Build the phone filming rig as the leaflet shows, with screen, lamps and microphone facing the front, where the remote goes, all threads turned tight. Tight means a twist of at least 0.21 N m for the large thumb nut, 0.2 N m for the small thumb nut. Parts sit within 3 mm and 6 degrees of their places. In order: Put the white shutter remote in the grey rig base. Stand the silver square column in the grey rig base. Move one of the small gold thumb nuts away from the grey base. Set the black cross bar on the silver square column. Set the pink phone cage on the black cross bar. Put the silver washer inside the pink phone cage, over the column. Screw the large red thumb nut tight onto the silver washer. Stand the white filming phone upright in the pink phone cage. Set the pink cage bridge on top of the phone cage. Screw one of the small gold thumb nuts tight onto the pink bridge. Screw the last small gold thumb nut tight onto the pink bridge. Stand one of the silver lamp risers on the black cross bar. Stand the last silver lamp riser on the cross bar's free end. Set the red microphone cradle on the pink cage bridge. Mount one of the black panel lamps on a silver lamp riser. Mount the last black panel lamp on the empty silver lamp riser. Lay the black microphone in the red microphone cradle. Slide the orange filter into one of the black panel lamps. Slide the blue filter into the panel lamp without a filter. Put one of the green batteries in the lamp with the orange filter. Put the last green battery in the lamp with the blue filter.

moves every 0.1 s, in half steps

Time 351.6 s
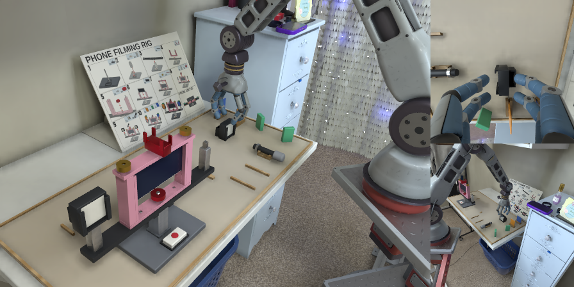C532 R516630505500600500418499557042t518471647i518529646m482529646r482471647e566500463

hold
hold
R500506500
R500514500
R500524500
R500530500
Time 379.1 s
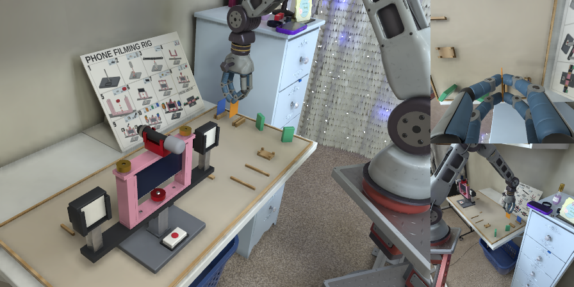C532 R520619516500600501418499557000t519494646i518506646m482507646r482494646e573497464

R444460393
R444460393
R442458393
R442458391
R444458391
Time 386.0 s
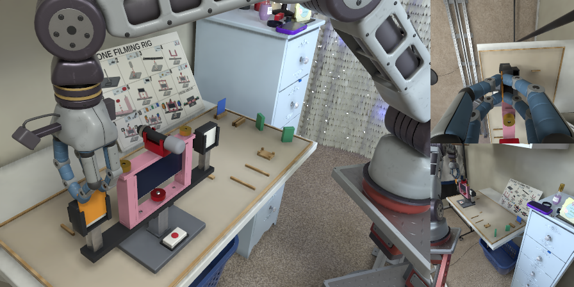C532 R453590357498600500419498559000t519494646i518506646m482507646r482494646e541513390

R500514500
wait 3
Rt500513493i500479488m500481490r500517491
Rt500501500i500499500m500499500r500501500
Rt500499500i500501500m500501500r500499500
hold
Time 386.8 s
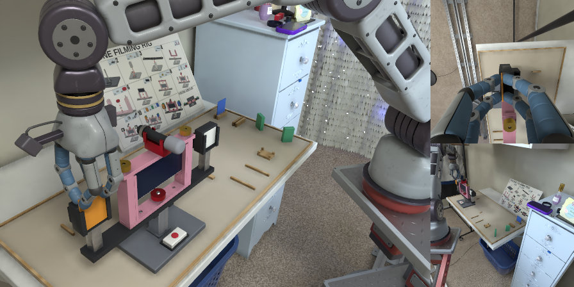C532 R453593357497600500419498559000t519492647i518508647m482508646r482493647e541513390

Rt500500499i500500499m500500499r500500499
Rt500499499i500500499m500500499
Rt500496500i500504500m500504500r500496500
Rt500492500i500508500m500508500r500492500
Rt500494500i500507500r500492500
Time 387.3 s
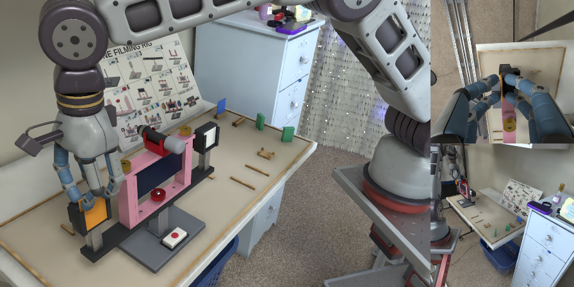C532 R453593357497600500419498559012t519486646i518514646m482514646r482487646e541513390

Rt500497500i500504500m500504500r500495500
Rm500501501
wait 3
R500496500t500498501i500502501m500502500r500498501
R502488502
R505478510t500498500i500502500r500499500
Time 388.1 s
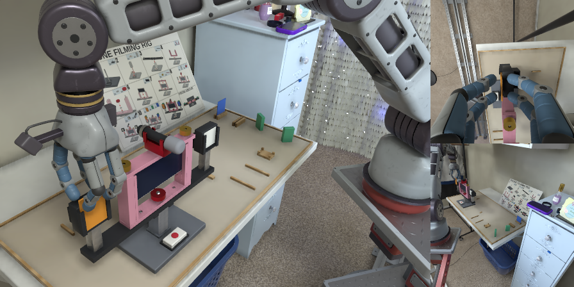C532 R453592357497600500419498559018t519483647i518517647m482518647r482482647e542513390

R508468523
R513460545
R519456566
R527458588
R534464603500498498500
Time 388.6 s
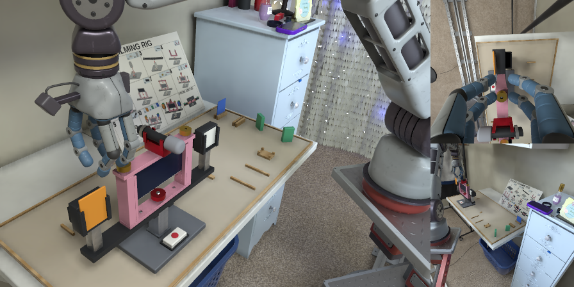C532 R457582369497600500419497559020t519482646i518518646m482518647r482482646e548505398

R537470613
R537478617
R537486621
R537496621
R537506619
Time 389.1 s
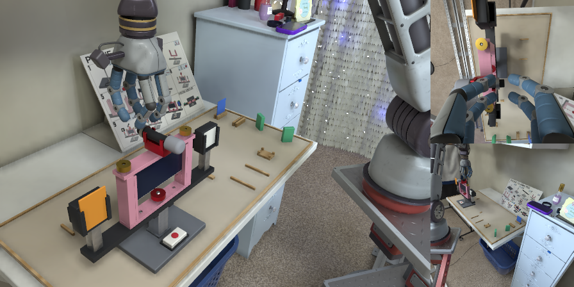C532 R466578399497600500419498558020t519482646i518518646m482518647r482482646e559494412

R539516619
R537526619
R537532617
R535538615500500498500
R537540615
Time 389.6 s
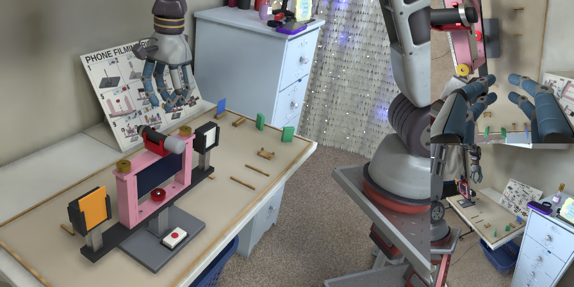C532 R476584429498600500419499558020t519482646i518518646m482518647r482482646e566489423

R535542617
R537540617502498500500
R537542615
R537542615
R535542615
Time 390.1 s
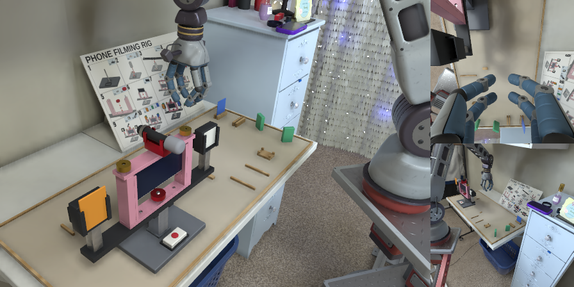C532 R485595458498600500418499558020t519482646i518518646m482518647r482482646e567490434

R535542615
R537542615
R537542617
R535542615
R535542615502500498500
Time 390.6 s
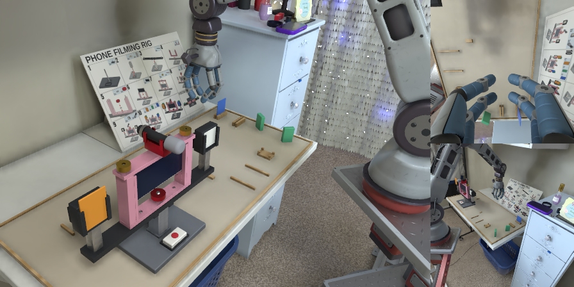C532 R493604485498600500418499558020t519482646i518518646m482518647r482482646e566494448

R535542615
R535542617
R537542615
R535542615500498500500
R535542613
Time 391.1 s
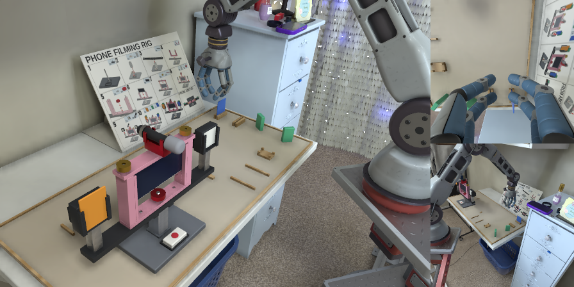C532 R503616517499600500418500557020t519482646i518518646m482518647r482482646e564502465

R534542609
R531538593
R524534574
R516528551
R509522533
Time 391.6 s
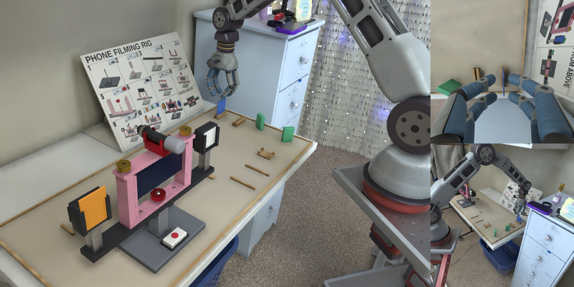C532 R510625539500600500418500557020t519482646i518518646m482518647r482482646e564512479

R505514516
R502508506
hold
hold
hold
R500504500
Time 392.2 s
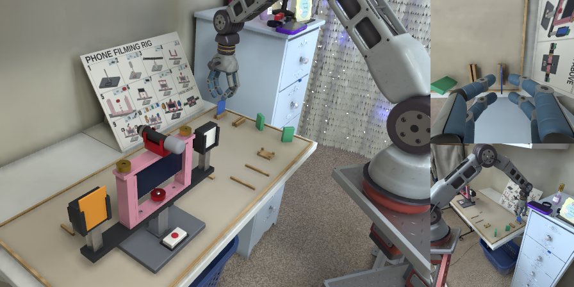C532 R511627541500600500418500557020t519482646i518518646m482518647r482482646e564514481

R500512500
R500520500500502500500
R500524498
R500522498
R500516500
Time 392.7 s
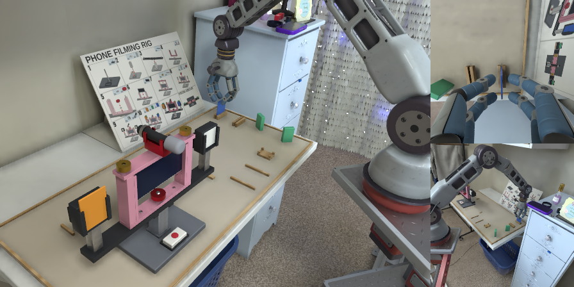C532 R511632541500600500418500557020t519482646i518518646m482518647r482482646e563516482

R500508500
hold
hold
hold
Rt500503500i500497500m500496500r500503500
Rt500504500i500495500m500494500r500504500
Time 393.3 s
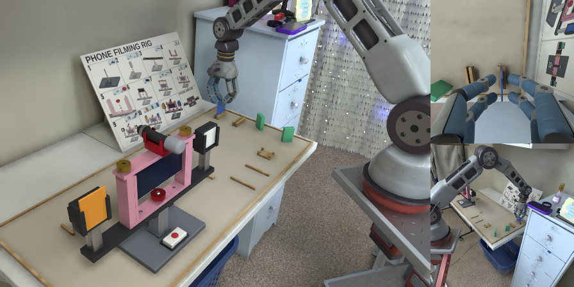C532 R511633541500600500418499557017t519483646i518517647m482517647r482484646e562516482

Rt500504500r500504500
Rt500504500i500495500m500494500r500505500
Rt500504500i500495500m500494500r500504500
Rt500504500i500495500m500494500r500505500
Rt500504500i500495500m500494499r500505500
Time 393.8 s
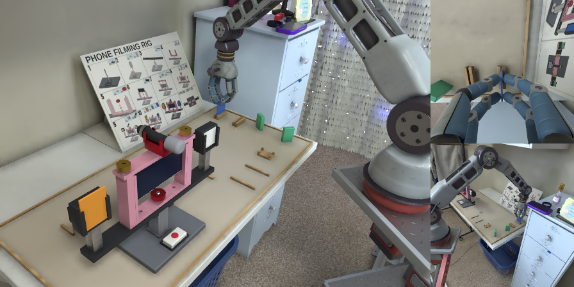C532 R511633541500600500418499557005t519489646i518510647m482509647r482489646e562516482

Rt500504500i500495500r500505500
Rt500505500i500495500m500499499r500500499
Rt500504498i500492496m500491496r500508496
Rt500514492i500478487m500477487r500522488
Rt500522486i500467477m500466477r500534479
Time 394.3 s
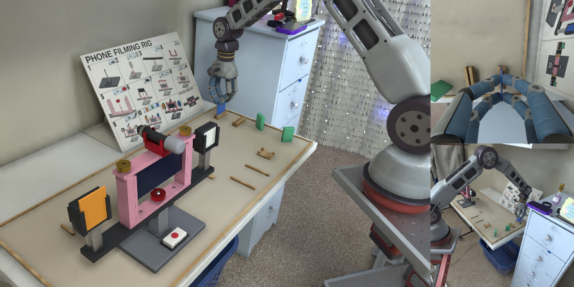C532 R511633541499600500418499557000t519493646i518506646m482506646r482492646e562516482

Rt500525485i500466476m500464475r500536476
Rr500535477
Rt500523486m500465476r500534477
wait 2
R500496500
R500492500
R500484500
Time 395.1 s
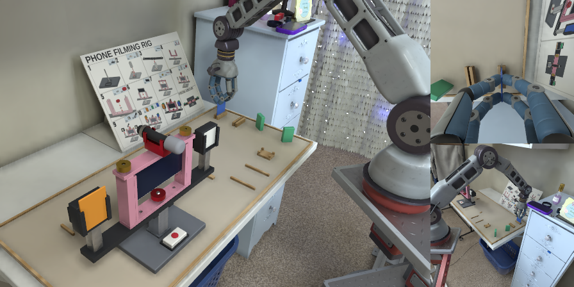C532 R511632541499600500418499557000t519493646i518506646m482505646r482493646e562516482

R500478500
R499468492
R498460480
R495454459
R495452441
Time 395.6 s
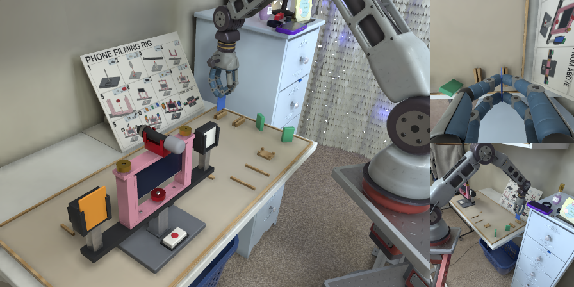C532 R510622535499600500418499557000t519493646i518506646m482505646r482493646e564510478

R492450417
R492448401
R491446389
R491446387
R489446385500502500500
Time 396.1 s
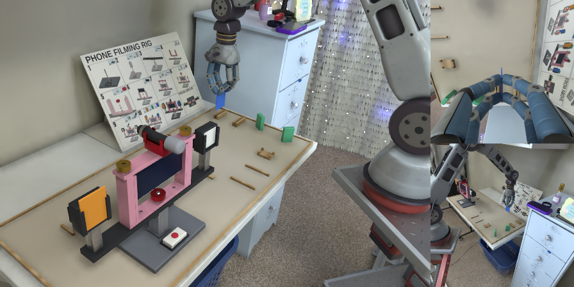C532 R508609509499600501418499557000t519493646i518506646m482505646r482493646e569497460

R489448383
R489446383
R491446385
R491446385
R491448383
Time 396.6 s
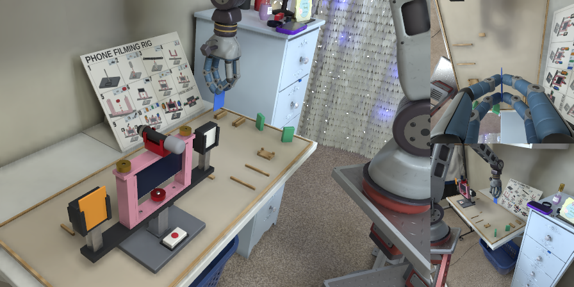C532 R505596480499600501419498558000t519493646i518506646m482505646r482493646e577486442

R489448383
R489446385
R489448385
R489450383
R489454381
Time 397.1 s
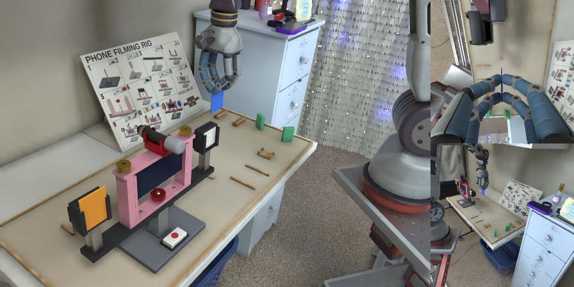C532 R503584453499600501419498558000t519493646i518506646m482505646r482493646e586481429

R489460383
R490472391
R490484401498502500500
R492494419
R495500437
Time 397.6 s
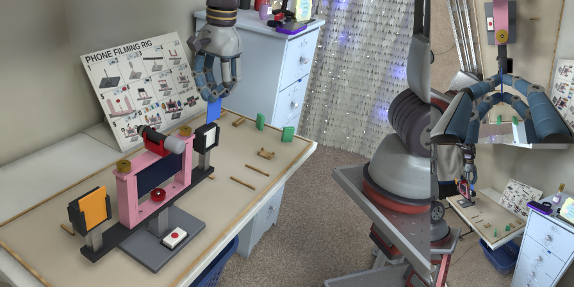C532 R500578425499600501419499559000t519493646i518506646m482505646r482493646e589480421

R497502462
R498502480
R498502494
hold
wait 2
R500502500
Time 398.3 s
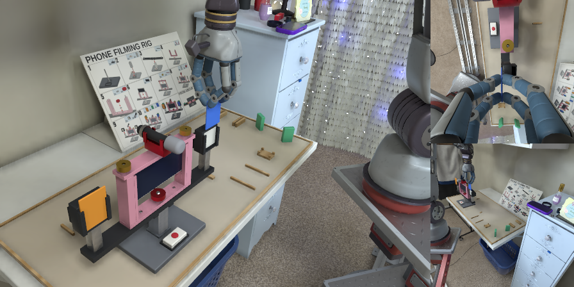C532 R500578421499600500419499559000t519493646i518506646m482505646r482493646e588480420

R498506500
R498510500500498500500
R500514498
R502512498t500524485i500466476r500534478
R500508500
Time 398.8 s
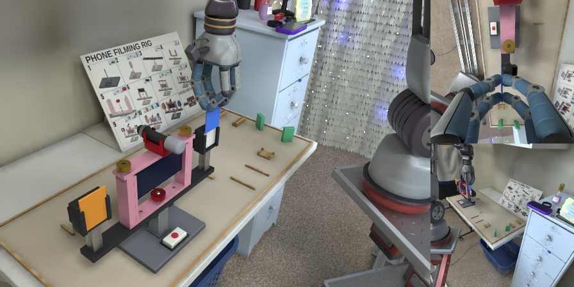C532 R500581421499600500419499558000t519493645i518506646m482505646r482493646e587480420

hold
hold
hold
R498500502
hold
R498502502502500500500
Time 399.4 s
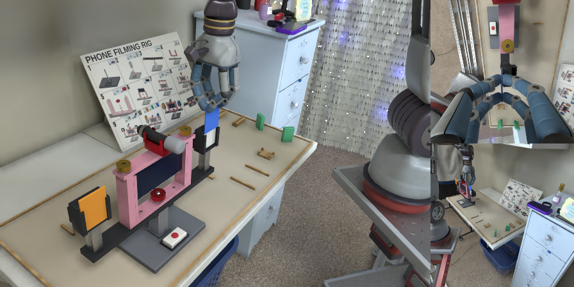C532 R500581421499600500419499558000t519493645i518506646m482505646r482493646e587480420

R498504502
R498506502
R500506502
hold
R500504500
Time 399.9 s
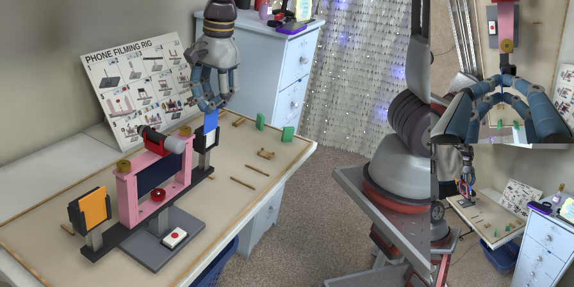C532 R499582422499600501419498558000t519494645i518506646m482505646r482493646e586481420

hold
hold
hold
R500506500
R500514500
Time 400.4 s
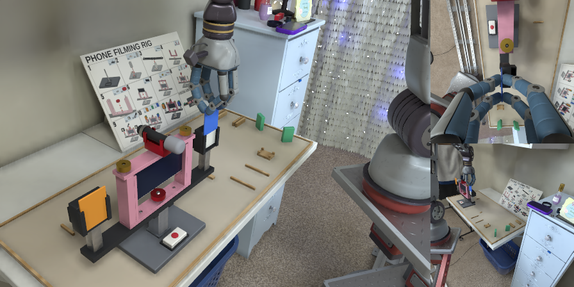C532 R499583422499600501419498558000t519494645i518506646m482505646r482493646e586481420

R498528500500502498500
R498538500
R500542500
R502536500
R500526500
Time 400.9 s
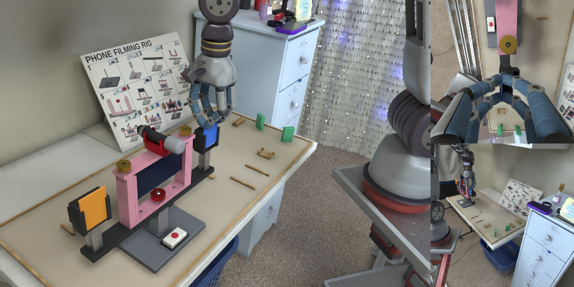C532 R499592422500600501419499559000t519494645i518506646m482505646r482493646e582482420

R500514500
hold
hold
R500500500
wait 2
Rt500513494i500481490m500481491r500519491
Rt500499500i500499500m500499500r500501500
Ri500501500m500501500r500499500
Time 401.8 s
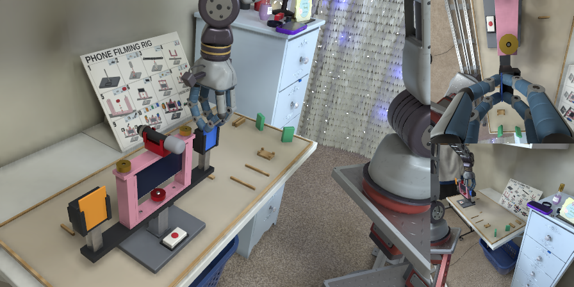C532 R499593422500600501419499559000t519493646i518506646m482506646r482492646e581482420

hold
Rt500500499i500500499m500500499r500500499
Ri500500499m500500499r500500499
Rt500496500i500504500m500504500r500496500
Rt500492500i500508500m500509500r500493500
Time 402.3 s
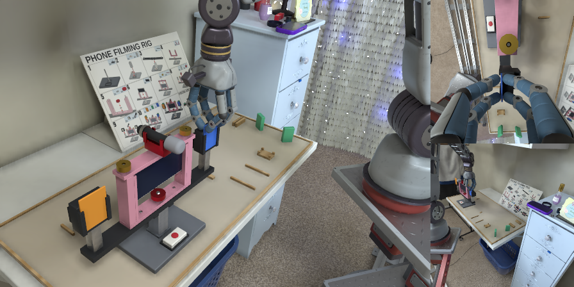C532 R499593422500600501419499559003t519490645i518509646m482509646r482490646e581482420

Rt500493501
Rt500497501m500505501r500497501
Ri500502501
hold
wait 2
R500494500t500497500i500503500m500503500r500497500
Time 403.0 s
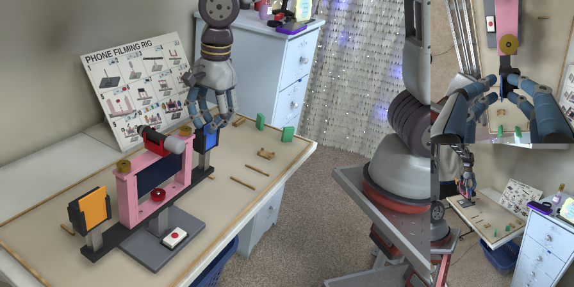C532 R499593422500600501419499559017t519484647i518516647m482516647r482484647e581482420

R502486502t500493500i500506500m500506500r500493500
R509476511500496500500t500490500i500510500m500509500r500490500
R518472525500492500500t500490500i500511500m500511500r500489500
R534478547500488500500t500490500i500511500m500511500r500489500
R549490564500482500500
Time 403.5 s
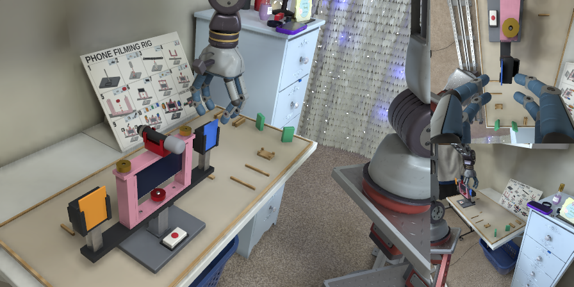C532 R503588427499600501416499555042t519471647i518529647m482529647r482471647e586481421

R564510581500478500500
R569528590500474500500
R571542594500474500500
R571548594500474498500
R571552594502474498500
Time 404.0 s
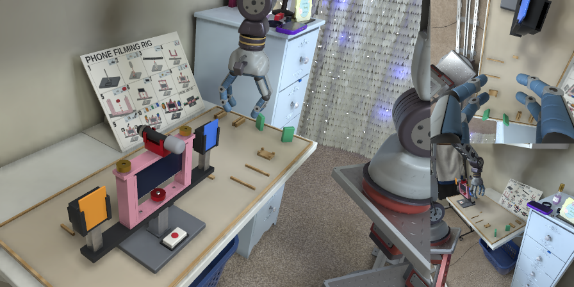C532 R521596451500600500406500534050t519467647i518533647m482533647r482467647e595479426

R571554594502474500500
R571552592500474500500
R571552592500474500500
R571552594502474498500
R571554594502474498500
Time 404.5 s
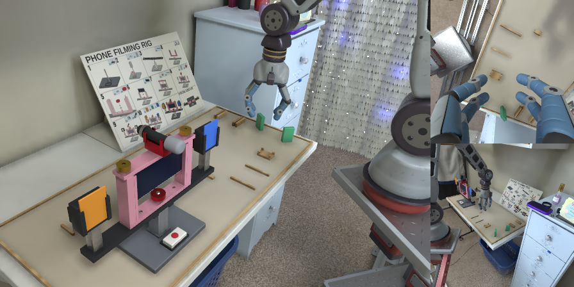C532 R539609475499600500401499511050t519467647i518533647m482533647r482467647e594480435

R571554594502472500500
R571554594502474500500
R571552594502474498500
R569552594502474498500
R564550585502476500500
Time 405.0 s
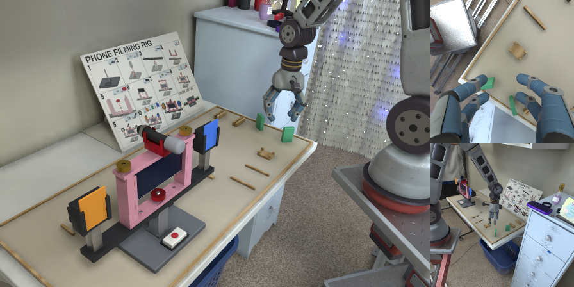C532 R558623498499600500401499488050t519467647i518533647m482533647r482467647e592484451

R553546572502480500500
R538538553502486498500
R523530536502490498500
R511520517
R504510506500498500500
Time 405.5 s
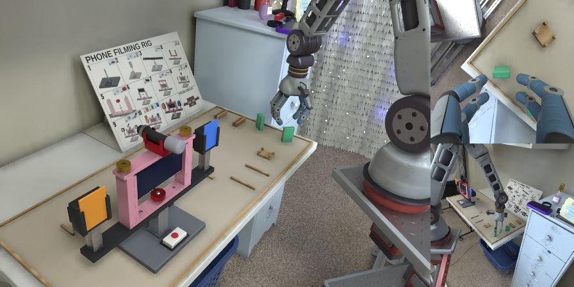C532 R565631508500600501402500479050t519467647i518533647m482533647r482467647e591489463

R500504500
hold
hold
R500506500
R500512500
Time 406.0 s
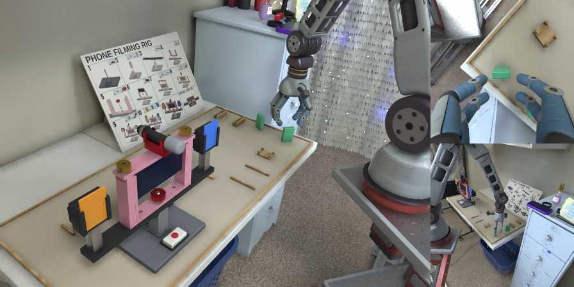C532 R565632508500600500402500479050t519467647i518533647m482533647r482467647e591489464

R500524500
R500530500
R500528500
R502518500
hold
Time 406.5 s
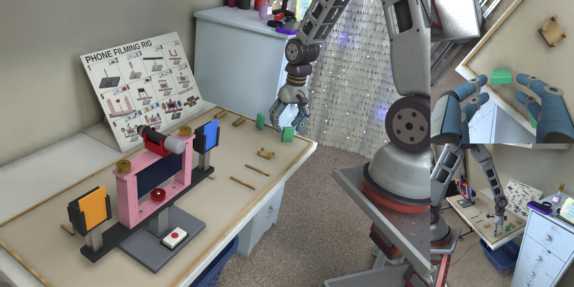C532 R565637508500600500402500479050t519467647i518533647m482533647r482467647e589492468

R500504500
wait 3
Rt500504500i500496500m500495500r500504500
Rt500507500i500493500m500492500r500508500
Rt500510500i500490500m500489500r500510500
Rt500505500i500494500m500494500r500506500
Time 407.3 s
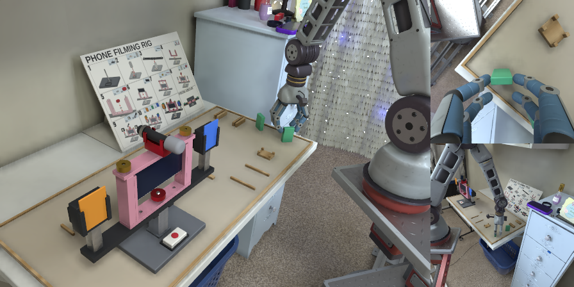C532 R565638508500600500402500479034t519475647i518525647m482524647r482475647e588492468

Rt500505500i500494500m500495500r500506500
Rt500506498i500492497m500492497r500507497
Rt500515494i500479492m500479491r500520492
Rt500522491i500469486m500472486r500527487
Rt500519493i500473489m500482492r500518492
